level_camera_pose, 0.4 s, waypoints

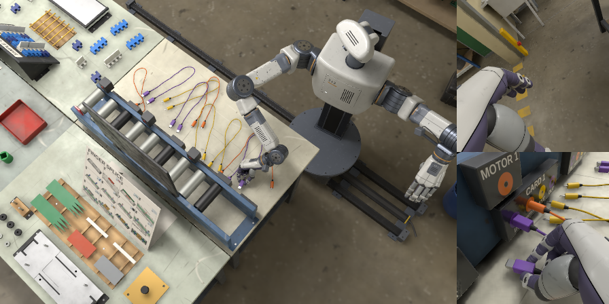R 4 1854 616, -27 80 -54, -89 0 45, 2, tips 16 35 124, 16 61 125, 7 43 69, -10 40 61, -21 40 56. L 603 1463 476, 0 100 0, 52 0 85, 96, tips 15 12 123, 21 -106 124, 4 -106 125, -13 -107 122, -28 -104 102. Base. Camera 1880, -3 93 38, 100 3 0
R501964404473580446411500545002t500500500i500500500m500500500r500500500l500500500 L651866369500600500552500585096t500500500i500500500m500500500r500500500l500500500 B500500500

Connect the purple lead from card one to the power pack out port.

R514957395463580452421501562000t500508498i501491498m500500495r500500497l500500497
